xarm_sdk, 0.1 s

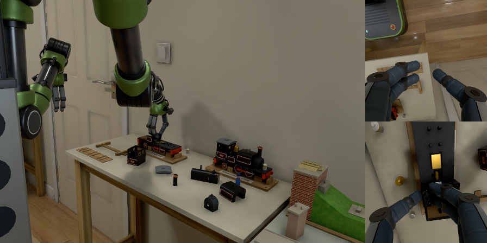R 596 175 75, -6 0 -100, -100 3 6, 8, tips 0 -13 145, 12 12 147, -12 13 146. L 293 440 192, 0 -1 -100, 24 97 -1, 20, tips 0 19 146, 12 -18 147, -12 -18 147. Base. Camera -269 -682 452, 74 62 -25, 65 -76 4
right.set_servo_cartesian([596.5, 175.4, 74.9, 176.8, -0.4, -91.5])
right.set_gripper_position(57)
right.move_thumb(0.0, -13.2, 144.8)
right.move_index(11.5, 11.9, 146.7)
right.move_middle(-11.5, 12.7, 146.3)
left.set_servo_cartesian([293.5, 440.4, 191.7, -179.7, 0.0, 166.2])
left.set_gripper_position(135)
left.move_thumb(0.0, 19.2, 145.8)
left.move_index(11.5, -18.0, 146.7)
left.move_middle(-11.5, -17.8, 146.6)
base.move(0.0, 0.0, 0.0)

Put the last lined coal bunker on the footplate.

right.set_servo_cartesian([596.6, 175.3, 72.9, 176.8, -0.4, -91.5])
right.set_gripper_position(0)
right.move_thumb(0.0, -11.2, 143.8)
right.move_index(11.5, 9.9, 145.7)
right.move_middle(-11.5, 10.7, 145.3)
left.set_servo_cartesian([293.5, 440.3, 191.7, -179.7, 0.0, 166.2])
left.set_gripper_position(139)
left.move_thumb(0.0, 19.5, 145.9)
left.move_index(11.5, -18.0, 147.0)
left.move_middle(-11.5, -18.3, 147.0)
base.move(0.0, 0.1, 0.0)
